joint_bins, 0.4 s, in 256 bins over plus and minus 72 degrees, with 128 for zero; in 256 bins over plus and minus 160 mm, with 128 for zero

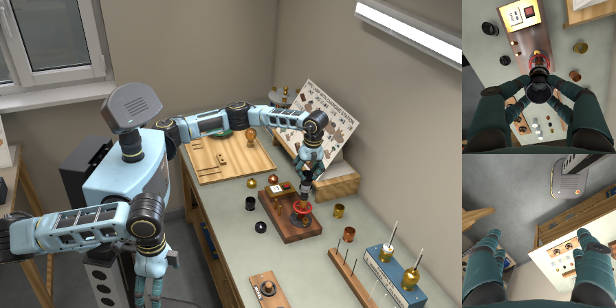R joints 37 134 -9 116 -42 102 103, 271 -390 424, 0 0 -100, 0 100 0, 112, tips 19 -66 131, 19 66 131, -19 66 131, -19 -66 131. L joints 96 34 -81 61 -92 104 42, 589 261 275, 0 0 -100, 97 26 0, 24, tips 19 20 130, 19 -20 131, -19 -20 130, -19 20 130. Torso joints 765. Base. Camera 531 -869 1175, -16 79 -59, 98 20 0

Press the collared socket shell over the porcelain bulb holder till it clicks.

128 128 128 128 128 128 128 255 128 128 128 128 128 128 128 128 128 128 128 128 126 129 128 129 128 126 128 21 128 128 128 128 128 128 128 128 128 128 128 128 128 128 128 128
